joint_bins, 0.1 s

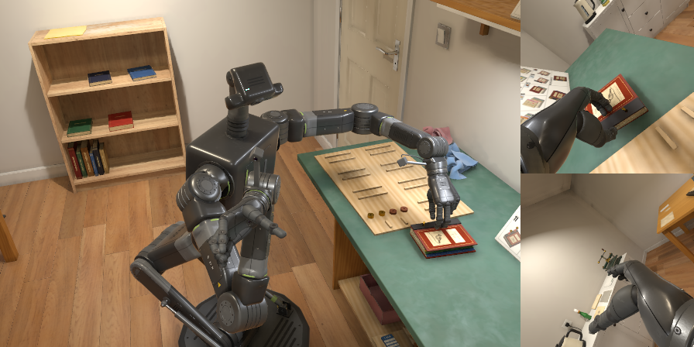R joints 60 33 -3 137 127 113 -84, 381 -480 390, 78 -62 4, -62 -78 0, 96, tips 15 -12 123, 21 106 124, 4 106 125, -13 107 122, -28 104 102. L joints 94 47 -83 80 101 -57 -26, 617 204 49, 3 -2 -100, -58 81 -3, 31, tips 15 -25 124, 24 -73 126, 7 -70 125, -10 -43 56, -22 -42 51. Torso joints 181. Base. Camera 758 -1066 955, -44 74 -51, 88 48 -6

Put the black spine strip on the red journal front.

128 128 128 128 128 128 128 255 128 128 128 128 128 128 128 128 128 128 128 128 128 128 128 131 128 130 128 129 124 129 83 128 129 128 128 129 128 128 128 128 128 129 130 127 129 129 128 128 128 128
